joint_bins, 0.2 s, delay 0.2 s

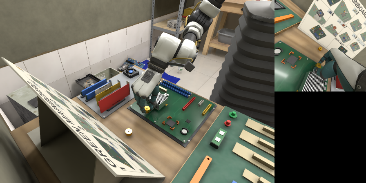R joints -1 27 94 11 -58 28, 442 -426 28, 0 1 -100, 93 -37 -1, 5, tips 23 33 124, 15 62 125, 7 45 63, -10 41 57, -21 41 51. Torso joints 440. Base. Camera 848 -298 441, -72 -29 -62, -38 92 1

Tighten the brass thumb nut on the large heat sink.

150 112 102 92 90 195 0 128 128 128 128 128 128 128 128 128 128 129 128 128 128 128 128 128 128 128
